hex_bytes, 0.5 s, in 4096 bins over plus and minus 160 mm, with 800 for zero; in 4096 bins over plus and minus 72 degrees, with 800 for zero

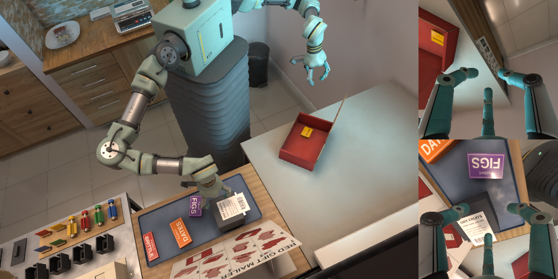R -124 896 348, 0 100 0, 52 0 85, 77, tips 0 -47 146, 40 23 147, -40 23 147. L 367 846 872, 16 98 -13, -40 18 90, 42, tips 0 29 146, 25 -15 147, -25 -15 147. Base. Camera 1802, -13 82 56, 99 16 0

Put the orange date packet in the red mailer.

B5124D83B8008008006958007EA80081380C8007EF80C800800800800800800800B4B800800800800800800800800800800800800
